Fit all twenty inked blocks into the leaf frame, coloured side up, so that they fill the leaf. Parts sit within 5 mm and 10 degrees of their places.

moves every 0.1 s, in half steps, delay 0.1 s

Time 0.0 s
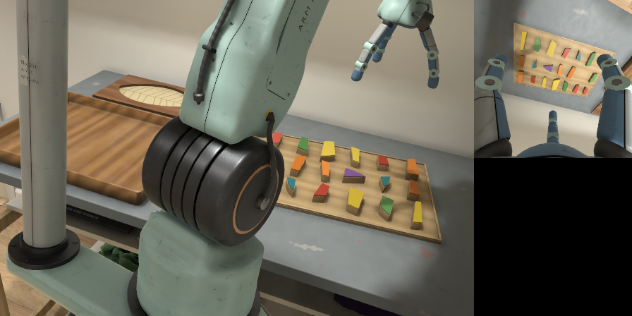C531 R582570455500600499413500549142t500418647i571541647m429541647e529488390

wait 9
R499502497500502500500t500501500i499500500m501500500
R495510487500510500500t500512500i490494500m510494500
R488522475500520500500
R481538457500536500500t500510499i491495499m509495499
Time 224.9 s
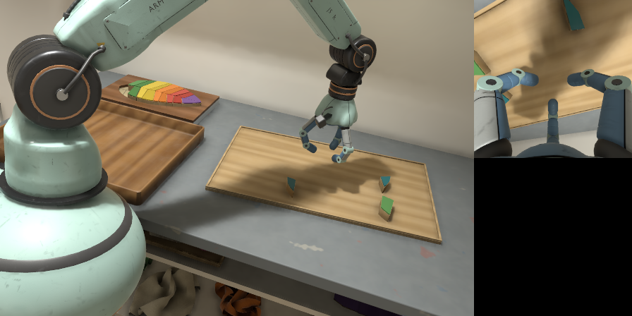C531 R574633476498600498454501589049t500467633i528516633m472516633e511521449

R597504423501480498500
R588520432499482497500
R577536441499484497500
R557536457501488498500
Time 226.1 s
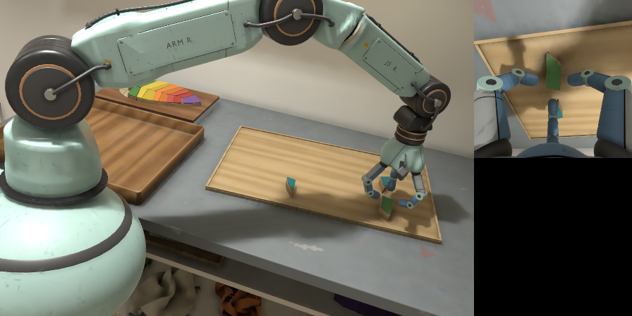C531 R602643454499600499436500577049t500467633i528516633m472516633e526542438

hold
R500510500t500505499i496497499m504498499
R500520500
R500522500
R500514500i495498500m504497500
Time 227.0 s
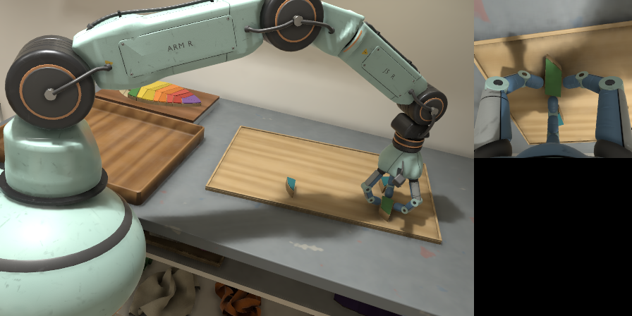C531 R602647454499600499436500577031t500478632i521512633m479512632e526545438

Rt500502500i496498500m504498500
Rt500498500i499500500m500499500
Rt500500498i496498497m503498498
Rt500502498i494496496m505497497
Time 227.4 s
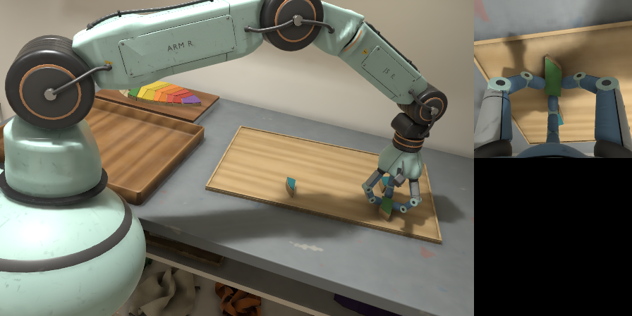C531 R602647454499600499436500577028t500477632i519511633m481510633e526545438

Rt500502499i496498498m503498498
Rt500503499i496497498m503499499
hold
R500492500
R499482502
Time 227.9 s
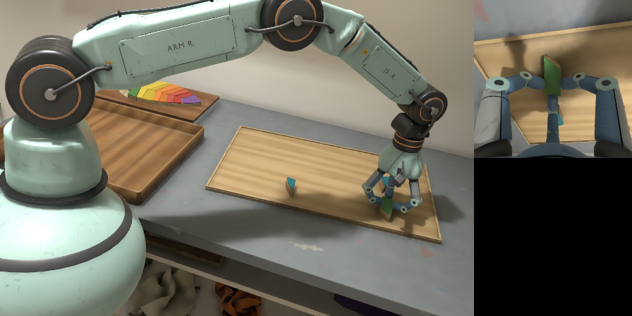C531 R602646454499600499436500577027t500477632i518511632m482510632e526544438

R500468500
R498460503
R482454512
R463450525
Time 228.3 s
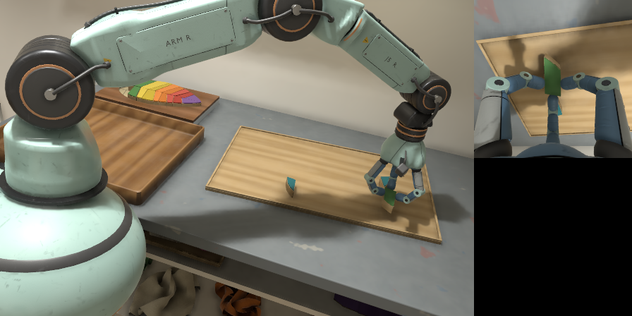C531 R600638456500600499437500577027t500477632i518511633m482510632e524538438

R442450542500498500500
R423454559499496502500
R408460566499494502500m503498498
R402466571t500504498i495496497
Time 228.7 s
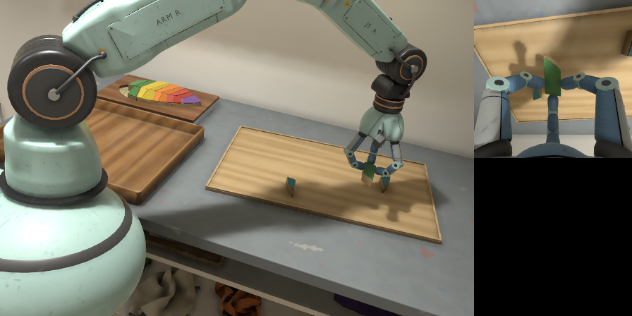C531 R585628467500600499435501576027t500477632i518511633m482510632e513522444

R398480573502496501500m504497498
R397494575501494503500i495495497
R398500573501494503500
R398500573500496500500
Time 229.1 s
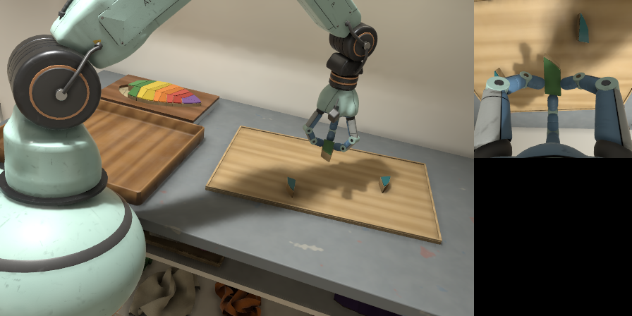C531 R562626483500600499432500573026t500477633i518511633m483509632e500511452

R399500571500496500500i495496497m502498499
R397498575501496503500
R401498573501496503500
R399500571502494501500
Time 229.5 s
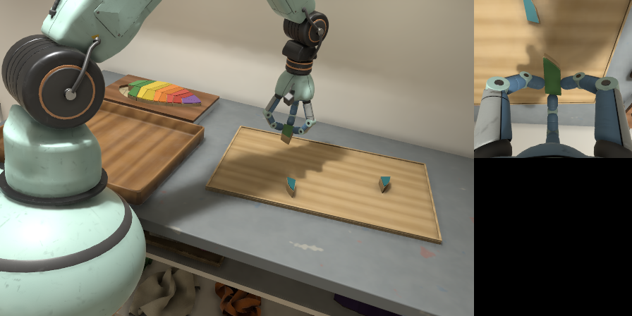C531 R541626498500600499430501571026t500477633i518511633m483509632e489506458

R398500573500494500500
R398500573499496502500
R397500575501496503500
R398500573502496501500
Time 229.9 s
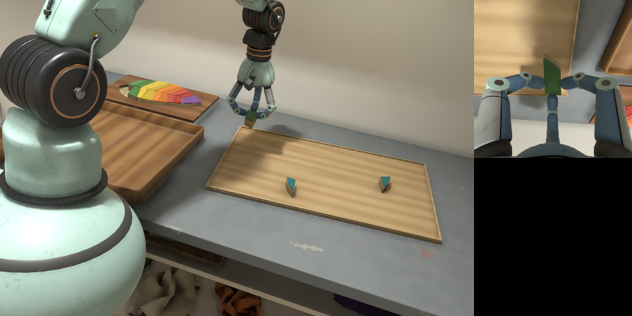C531 R519626514500600499427501568026t500477633i518511633m483509632e478504465

R398500573502494501500
R399500571t500505497i495495496m503499498
R397502572501496503500
R399500571500494500500
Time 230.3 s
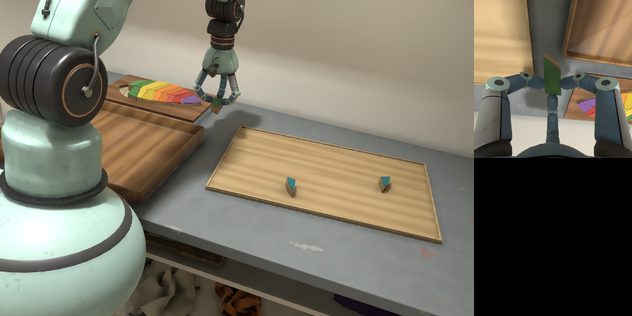C531 R497626530500600499425501566026t500477632i518511633m483509632e468505472

R399500571500494500500
R398500573502496501500
R399500571502496501500
R399500571502496501500
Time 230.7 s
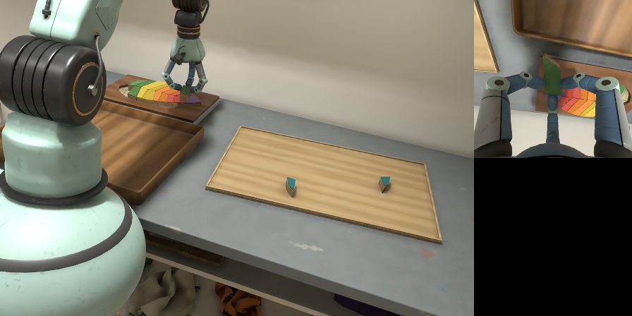C531 R475626545501600499422502563026t500477632i519511633m483509632e458510479

R398500570501494503500
R397500572
R398500573502496501500
R402504568502494501500i495494496m502499499
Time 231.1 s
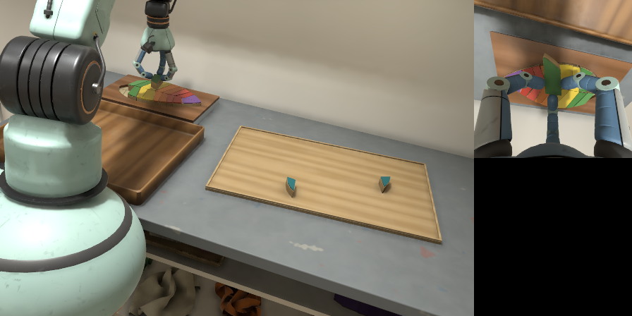C531 R453626561501600499420501561026t500477632i519511633m483509632e448518488

R410520564
R424538554502496501500
R442538542
R458530529502498501500
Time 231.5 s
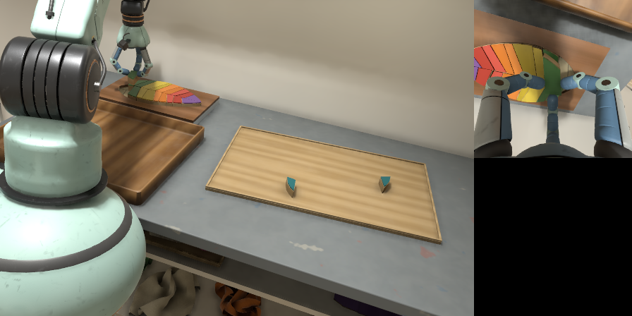C531 R436632573501600499419501558026t500477632i519511633m483509632e440531496

R477522516
R490518508
R498512503
R500510500
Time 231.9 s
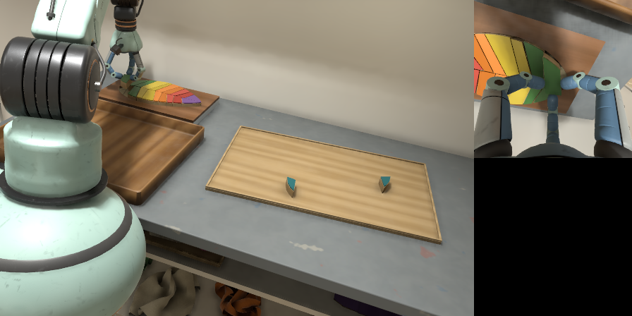C531 R433636575500600499418501558026t500477632i519511633m483509632e438536498

Rm501499500
hold
hold
R502512501500506500500
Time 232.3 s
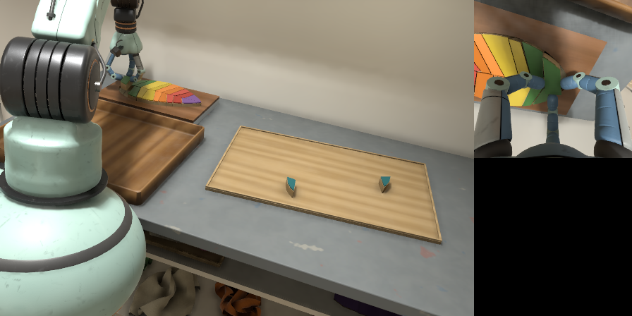C531 R433636575500600499418501558026t500477632i519511633m483509632e438536498

R503524502499512502500
R505520506
R507510507503502499500
R505508503506500499500
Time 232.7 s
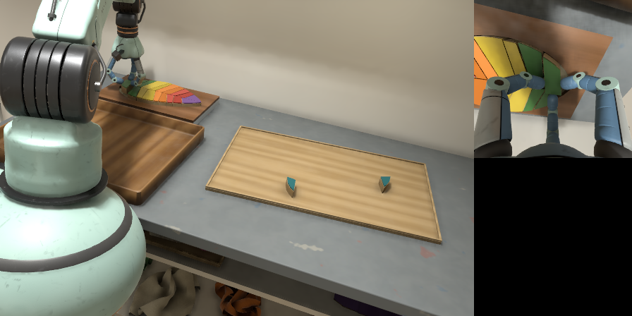C531 R434640576500600499421500562026t500477632i519511633m483509632e439539499

R502506501508500498500
R500506500508500498500
R499504497508500498500
R498502496511500498500
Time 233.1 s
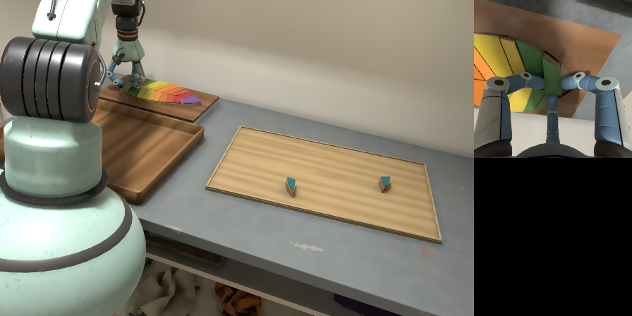C531 R434642576501600505422497562026t500477632i519511633m483509632e439536498

R498502496511500498500
hold
hold
hold
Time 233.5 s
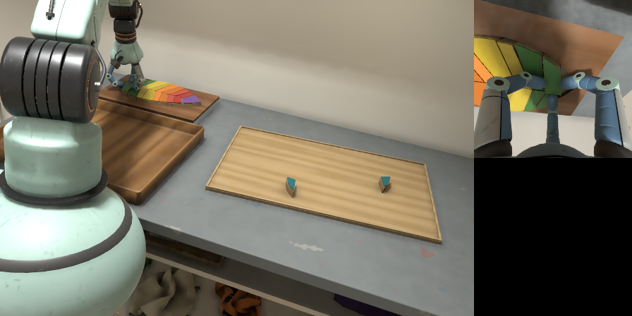C531 R434642576502599510421495562026t500477632i519511633m483509632e438533496

Rt500502499i497497498m501500500
Rt500500499i499500500m501500500
Rt500498500i502501500m498501500
Rt500495500i504502500m496502500
Rt500496500m495503500
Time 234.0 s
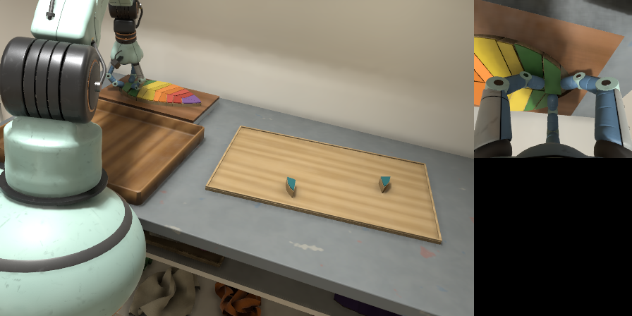C531 R434642576502599510421495562028t500476632i519511633m482510632e438533496

Rt500498500m496503500
hold
hold
hold
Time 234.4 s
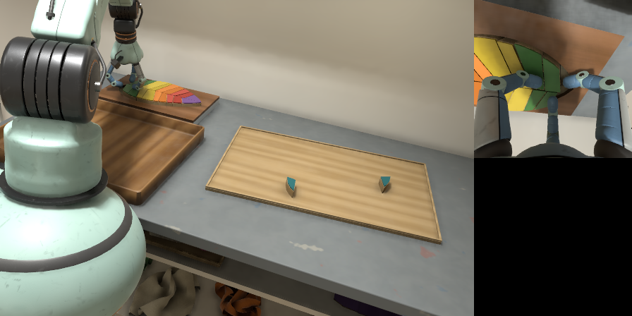C531 R434642576502599510421495562036t500473632i522513633m478513632e438533496

hold
R500486500t500498500i502502500m498502500
R504472498500502500500
R520464489501514503500m498501500
R539462478499528504500
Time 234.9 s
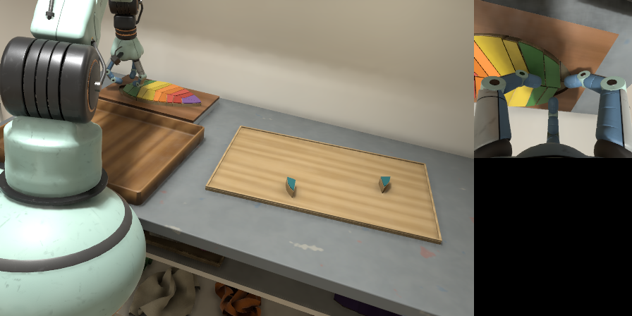C531 R435637575501599511424494565040t500471632i524514633m476514632e440529495

R564470464498544503500
R587482451498558503500
R603490442498570506500
R610496440498576506500
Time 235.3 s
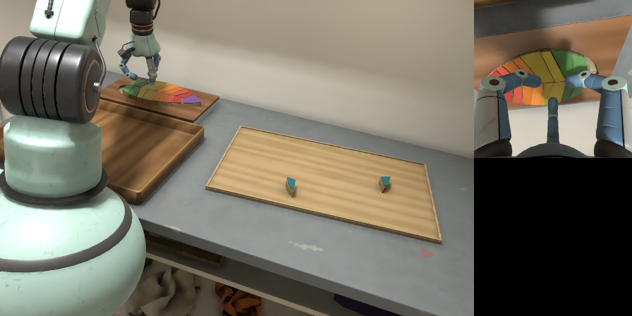C531 R453632565502600509457492590041t500471632i524515633m475514632e448520489

R613500439497578505500
R610500440497576505500
R612500437497578505500
R612500437498578503500
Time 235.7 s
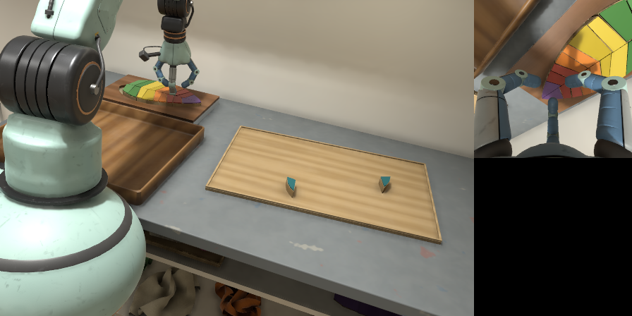C531 R477632551502600506515493599041t500471632i524515633m475514632e460514483

R611500438499576502500
R611500438499576502500
R611500438499576502500
R611500438499576502500
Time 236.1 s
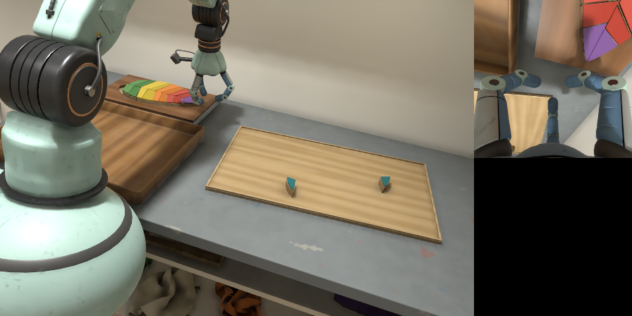C531 R501632538503600504566494575041t500471632i524515633m475514632e471512477

R614500438499578502500
R612500437499578502500
R612500437500578500500
R614500438500578500500
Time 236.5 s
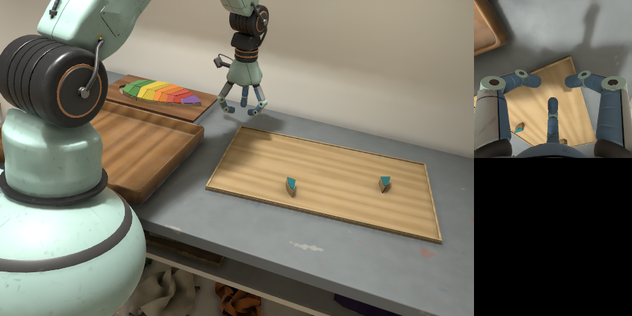C531 R525632524504600502597496525041t500471632i524515633m475514632e482513471

R611500438500578500500
R611502438499578497500
R611500438499576497500
R610500435501576498500
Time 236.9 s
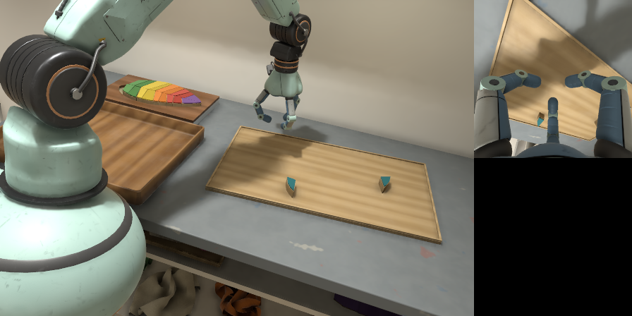C531 R549632511505600500594496467041t500471632i524515633m475514632e494517466

R612500437501578498500
R611500438501576496500
R612500437501578496500
R609500437501576496500
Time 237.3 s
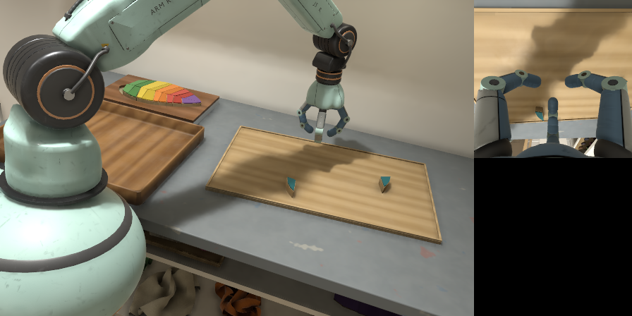C531 R573632497505600497560495420041t500471632i524515633m475514632e506525460

R611500438501578496500
R608504439501576496500
R600520443502570494500
R585536452502560494500
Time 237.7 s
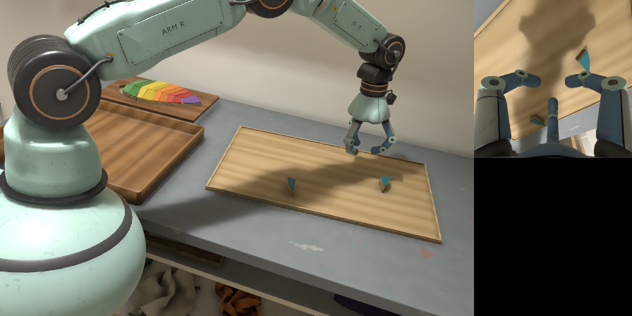C531 R597634484506600495508494400041t500471632i524515633m475514632e519541453

R563536466501544496500
R543530476501530496500
R526522487501518496500
R512518494501508498500
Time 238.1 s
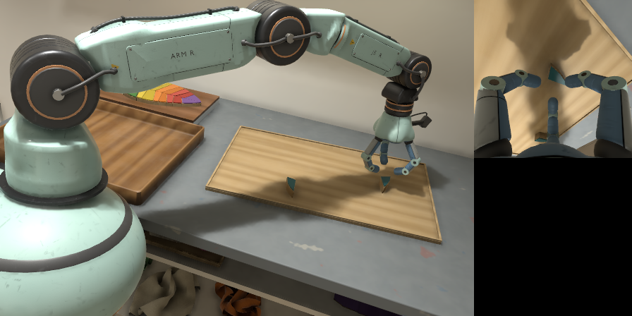C531 R607640478507600494483495402041t500471632i524515633m475514632e525557450

R504514498
R502510501
hold
hold
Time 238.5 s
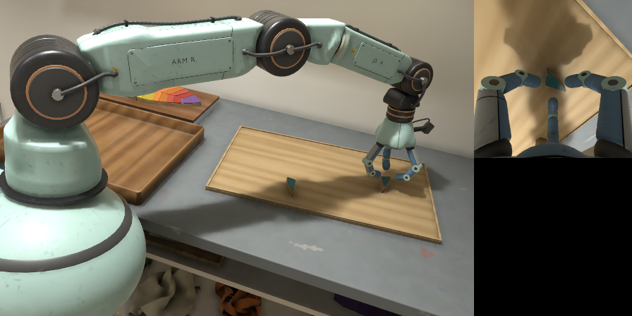C531 R608643478507600494482495402041t500471632i524515633m475514632e525560449

hold
R500512500t500506500i496497499m504498500
R499524502
R501522503i496497500m504498500
R501514503t500503500i496497500m504497500
